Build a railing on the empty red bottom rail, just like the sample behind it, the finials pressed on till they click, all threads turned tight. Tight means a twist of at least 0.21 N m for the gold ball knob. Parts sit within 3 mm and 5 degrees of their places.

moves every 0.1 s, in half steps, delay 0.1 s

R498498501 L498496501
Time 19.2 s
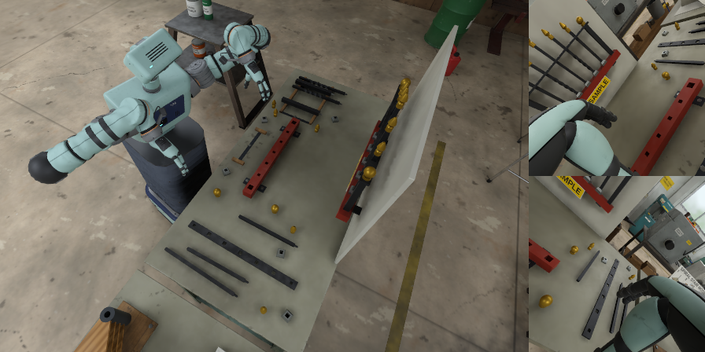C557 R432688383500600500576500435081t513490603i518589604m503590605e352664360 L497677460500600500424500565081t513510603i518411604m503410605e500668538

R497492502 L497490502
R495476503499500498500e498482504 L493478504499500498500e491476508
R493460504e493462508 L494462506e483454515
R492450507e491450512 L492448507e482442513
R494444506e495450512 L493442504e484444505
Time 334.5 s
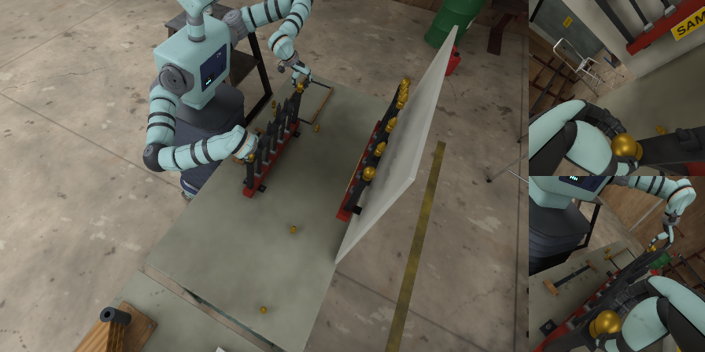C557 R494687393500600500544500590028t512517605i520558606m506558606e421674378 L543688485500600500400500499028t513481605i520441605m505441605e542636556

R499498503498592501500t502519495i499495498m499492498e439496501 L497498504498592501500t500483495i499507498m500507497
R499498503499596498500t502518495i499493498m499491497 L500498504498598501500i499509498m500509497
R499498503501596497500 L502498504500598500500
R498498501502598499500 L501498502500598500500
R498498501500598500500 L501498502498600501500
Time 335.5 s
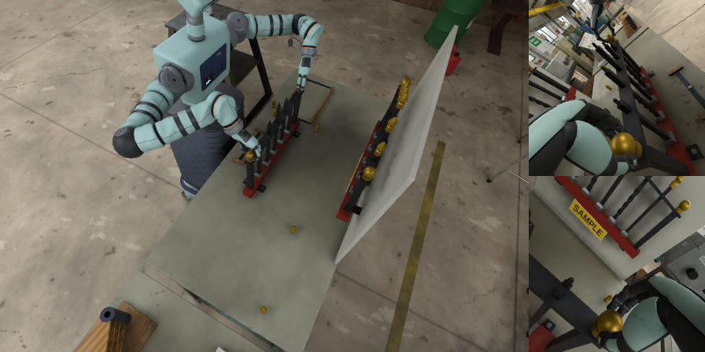C557 R493688394500600501579501439025t512521604i520558605m505558605e407659380 L543688486501600500521500598025t513479604i520441605m506441605e547673575

R498500501498596501500 L497496499500598500500
R498498501498588501500e574444514 L497496499500590500500
R498498501498574501500e560432522 L497496499500574500500
R496498502498544501500 L496496500500544500500
L496496500
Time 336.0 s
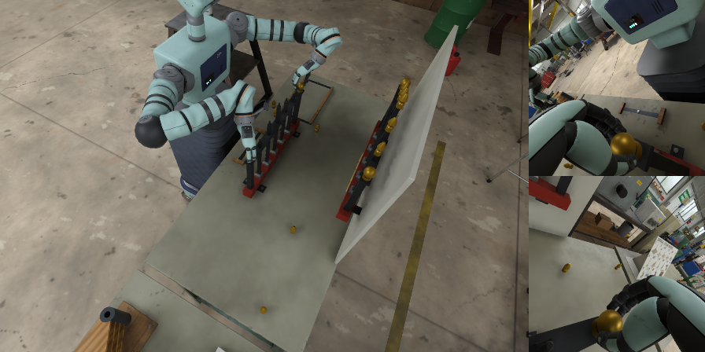C557 R494688393501600500507500400025t512521604i520558605m505558605e425646382 L544688486500600499587500549025t513479604i520441605m506441605e549673559

hold
hold
hold
hold
hold
L496494500
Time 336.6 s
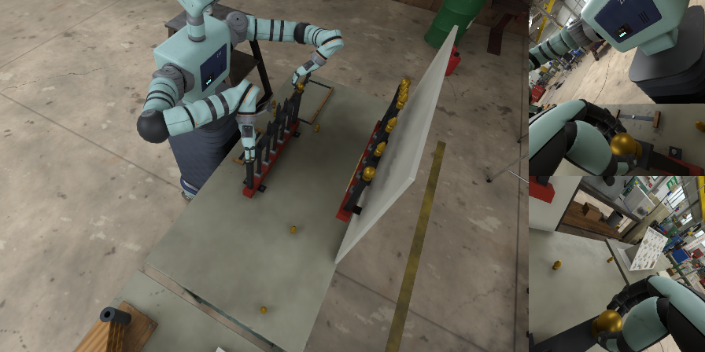C557 R494688393500600500501500400025t512521604i520558605m505558605e427644383 L544688486500600499590500543025t513479604i520442605m506441605e549672558

hold
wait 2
Re501482506
Re500474509
Re501472511
Rt502511498i499495499m500494499e501474511 Lt499489498i499505499m500505498
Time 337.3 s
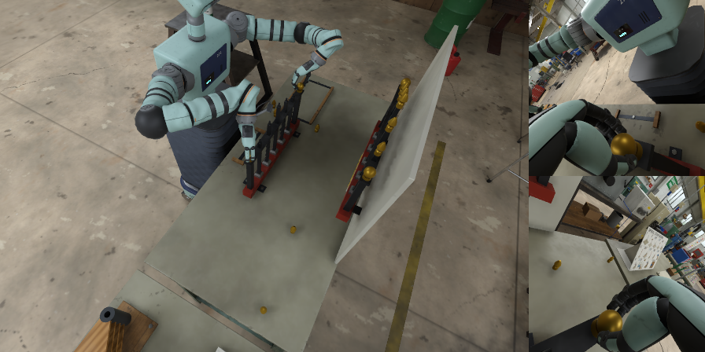C557 R494688393500600500501500400025t512521604i520558605m505558605e426641384 L543688486500600499590500543025t513479604i520442605m506441605e549672558

Rt500503500i500499500m500499500 Lt500497500i500501500m500501500
R498498501500490500500t500499500i500501500m500501500 L498496501500492500500t500501500i500499500m500499500
R498500501500468500500t500499500i500501500m500501500 L498496501502468499500t500501500i500498500m500498500e499516514
R496500502500444500500t500498500i500502500m500502500 L498496501500442500500t500501500i500498500m500498500
R496498500502420499500 L496498502500420500500
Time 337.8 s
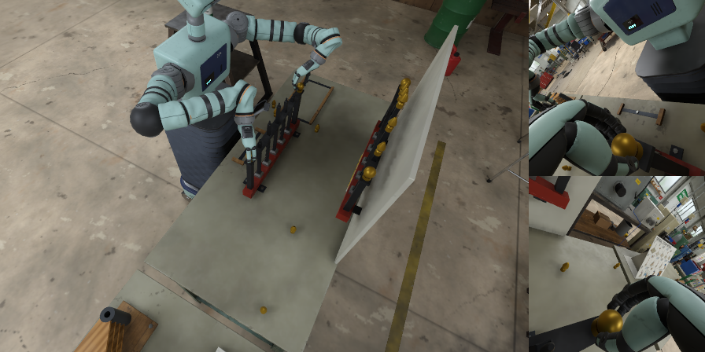C557 R494688393500600500524500403029t512518605i520560605m505560606e420641383 L544688485500600500577500563030t513482605i520440605m506439605e548675562

R496496502502406499500 L496498502500406500500
R496496502500400500500 L496496502498402501500
R497496499499398498500 L499498503498402501500
R499496498501398497500 L498498501500400500500
R497496499501398497500 L498498501499400498500e495454516
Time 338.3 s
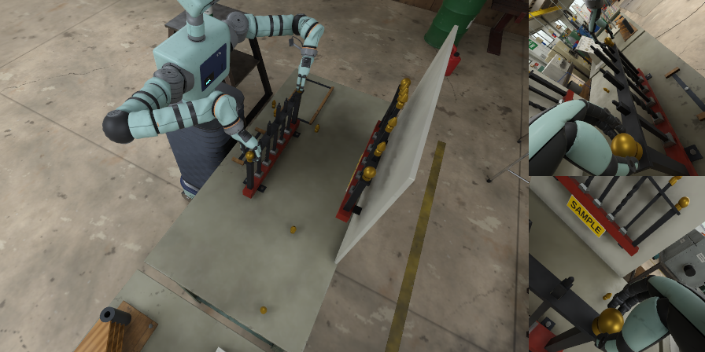C557 R493688394498600500588501453031t512518605i521561605m505561606e403646383 L543688486500600501505499600031t513482605i520439605m506438605e547672575

R499496498501400497500 L498498501499400498500t500501500
R499496498502400499500 L498496501498400501500
R500496500502400499500 L500496500498400501500
R500496500502400499500 L500496500500400500500
R498496501502400499500 L498496501500400500500
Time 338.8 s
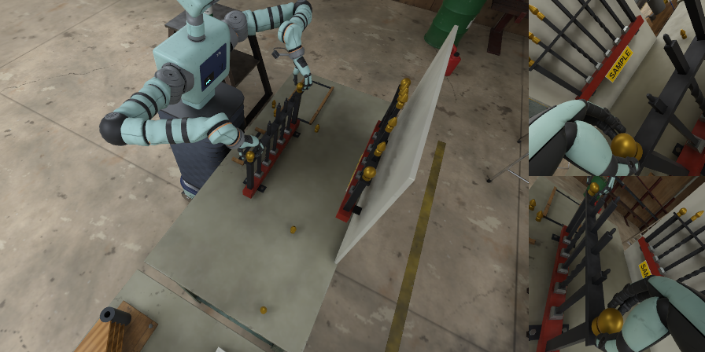C557 R493688393499600499589501545031t512518605i521561605m505561606e400648383 L543688485499600500422499562031t513483605i520439605m506438605e546656573

R499496503502408499500 L497496504501408497500
R499498503502434499500 L497496504501434497500i500499500
R498496505500458500500 L497494504502458499500e491468462
R498494508499468503500e542550493 L497496504501468502500
R501494511499468503500e558602489 L497498504500470500500
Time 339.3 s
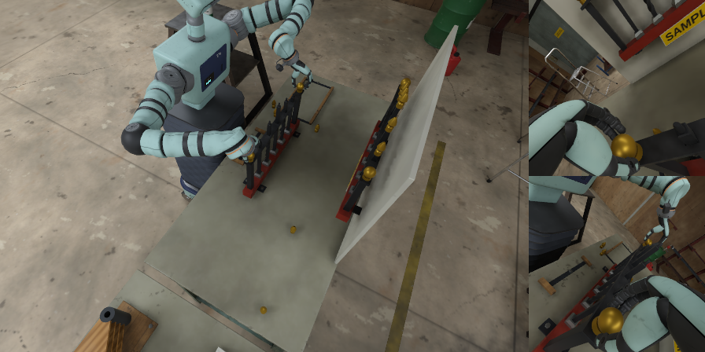C557 R493688393501600500544500590031t512518605i521561605m505561606e413654380 L543688485500600500400500502032t513483605i520438605m506438605e543638558

R500502504498476501500e562620496 L499498503500476500500
R499504498497490499500 L501496502500488500500
Re517526502 L499496503
R497496504
Ri500501500 L496498505500500500500
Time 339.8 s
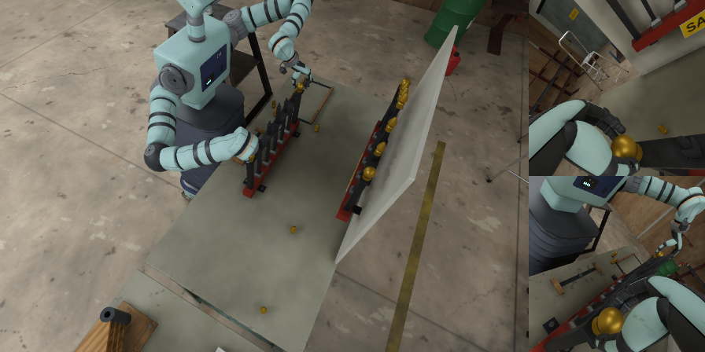C557 R494689393501600499531500595032t512517605i521561605m505561606e423673379 L543688485500600500401500488032t513483605i520438605m506438605e541634554

hold
hold
L501498502
hold
L500498504
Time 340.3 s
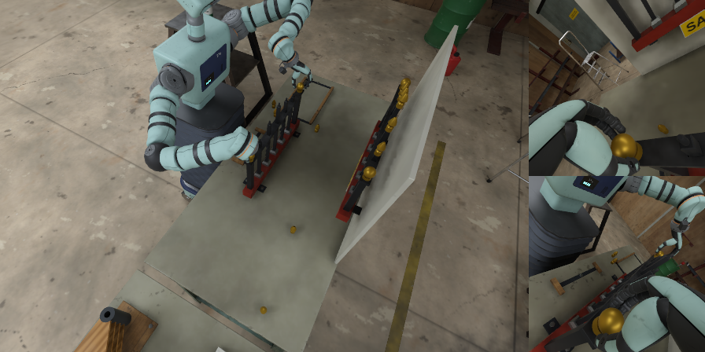C557 R493689393500600499531501595032t512517605i521562605m505561606e423674379 L543688485500600500401500488032t513483605i520438605m506438605e541634553

hold
hold
Rt500502500i499498500m500498500e510512501 L499498503t500498500i500502500m500502500
R498496501502502499500t500506500i499495500m500494500e511524503 L499498503500502500500t500494500i500505500m500505500
R498496501503504501500i500495500e508516502 L499498503500504500500i500505500m500505500
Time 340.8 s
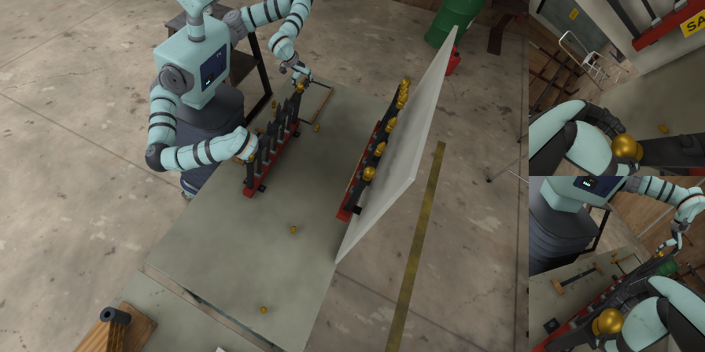C557 R493688393501600500531500595028t512519605i520560605m505560606e424676379 L543688485500600500401500488029t513482605i520440605m506440606e541634554

R499496503501508502500t500503500i500499500m500499499e503506501 L499498503500510500500t499500500i500505500m500506500
R500496504498530501500t501506498i500497499m500496498e484510500 L499498503500530500500t500495499i499502500m500502499
R497496504498554501500t502513496i499495498m500493497 L499498503500554500500t500488497i499504499m500504498
R497496504500576500500t502517495i499492498m500491497 L497498504500576500500t501481495i499506498m499506497
R497494504500592500500e436506500 L497498504498592501500t501481495i499508498m499508497
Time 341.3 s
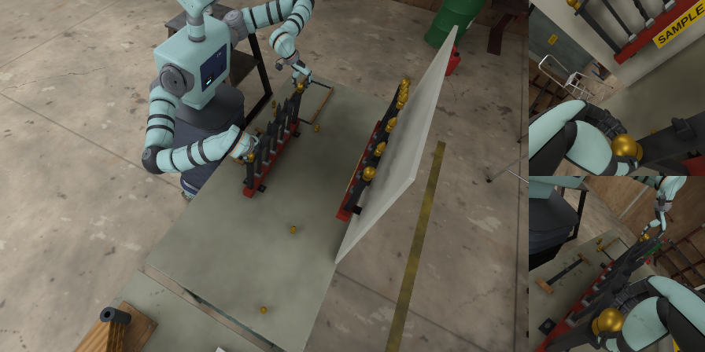C557 R493689393499600500558501581025t512521604i520559605m505559605e420678379 L543688485500600501402500519026t513480605i520442606m506442605e544641559

R497492504499598498500 L498498505498598501500m500509497
R499494503499598498500 L500498504500598500500
R499494503500598500500 L499498503499600498500i499509498
R497492504500598500500e474446503 L499498503498600501500
R497492504499598498500e496450502 L501498502498598501500
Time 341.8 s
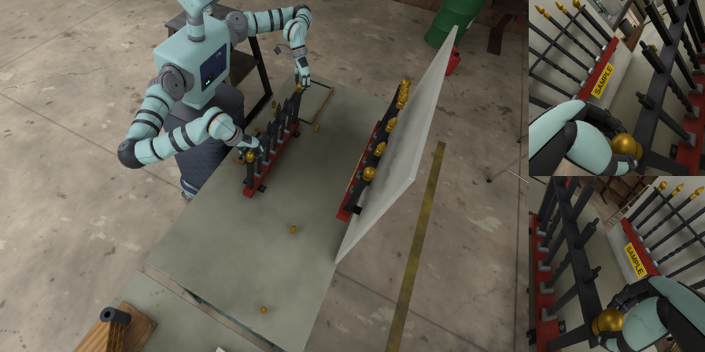C557 R493689393499600500600501502025t512521604i521558605m505558605e404672379 L543688485501600501457499590025t514479605i520442606m505442605e546662576

R499492503499598498500e524458498 L501498502498598501500
R498492501499600498500 L499498503499598503500
R498492501499600498500 L499498503499600503500
R499492503500598500500 L498496501498600501500
R499492503500596500500 L498496501500596500500e507506430
